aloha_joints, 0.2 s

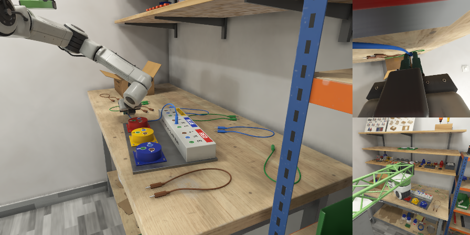R joints -69 82 122 92 -37 -98 44, 680 386 33, -12 82 -55, -99 -15 0, 11. Torso joints 542. Base. Camera 610 -745 387, 26 91 -33, 96 -28 -1
[-1.210, 1.436, 2.134, 1.607, -0.650, -1.702, 0.761, 0.11, 0.542, 0.000, 0.000, 0.000]

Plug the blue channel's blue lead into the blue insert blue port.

[-1.176, 1.436, 1.991, 1.553, -0.806, -1.776, 0.773, 0.00, 0.543, 0.000, 0.000, 0.000]
